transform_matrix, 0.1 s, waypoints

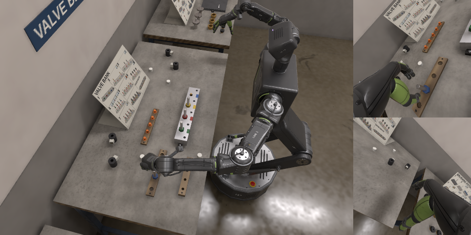R 334 -471 219, -1 -1 -100, 100 0 -1, 96, tips 15 -12 123, 23 106 124, 6 106 125, -10 40 66, -21 39 60. L 520 539 118, 1 0 -100, -86 50 -1, 48, tips 15 -15 124, 24 -78 125, 6 -78 125, -10 -40 66, -21 -39 59. Base. Camera 281 1034 1212, 15 -59 -80, -97 -24 -1
right matrix: 0.001 1.000 -0.008 0.334 1.000 -0.001 -0.006 -0.471 -0.006 -0.008 -1.000 0.219; gripper: 0.096; thumb: 0.015 -0.012 0.123; index: 0.023 0.106 0.124; middle: 0.006 0.106 0.125; ring: -0.010 0.040 0.066; little: -0.021 0.039 0.060
left matrix: -0.502 -0.865 0.008 0.520 -0.865 0.502 0.004 0.539 -0.008 -0.005 -1.000 0.118; gripper: 0.048; thumb: 0.015 -0.015 0.124; index: 0.024 -0.078 0.125; middle: 0.006 -0.078 0.125; ring: -0.010 -0.040 0.066; little: -0.021 -0.039 0.059
base: 0.000 0.000 0.000

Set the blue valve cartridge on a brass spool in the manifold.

right matrix: 0.001 1.000 -0.001 0.334 1.000 -0.001 -0.001 -0.471 -0.001 -0.001 -1.000 0.219; middle: 0.005 0.106 0.125
left matrix: -0.503 -0.864 0.008 0.518 -0.864 0.503 0.004 0.539 -0.008 -0.005 -1.000 0.081; gripper: 0.036; thumb: 0.015 -0.021 0.124; index: 0.024 -0.071 0.125; middle: 0.006 -0.071 0.125; little: -0.021 -0.039 0.060
